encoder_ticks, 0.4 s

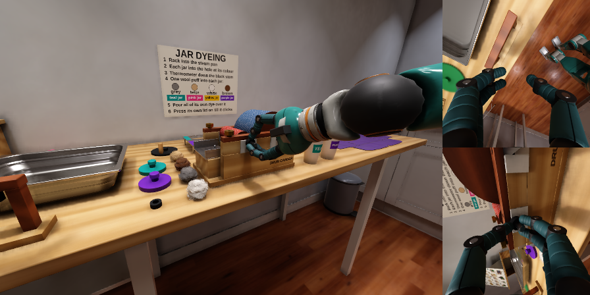R joints 65 68 -71 120 7 -45 -95, 568 -155 979, 85 33 -40, -39 -11 -92, 8, tips 0 -13 144, 12 13 146, -12 11 147. L joints 86 92 -62 119 -75 92 -86, 376 327 1061, 3 1 -100, -70 -71 -3, 33, tips 0 26 145, 12 -25 147, -12 -25 147. Torso joints 482. Base. Head -9 17. Camera 200 -14 1083, 94 -15 -30, -15 -99 0
2785,2826,1243,3417,2128,1540,972,8,0,-13,144,12,13,146,-12,11,147,3023,3098,1342,3402,1198,3098,1066,33,0,26,145,12,-25,147,-12,-25,147,482,0,0,2048,1947,2244

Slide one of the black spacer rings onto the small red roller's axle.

2781,2826,1246,3416,2123,1544,977,33,0,-27,146,12,26,147,-12,26,147,3023,3097,1342,3401,1198,3099,1067,34,0,26,145,12,-25,146,-12,-26,147,482,0,0,2048,1947,2244
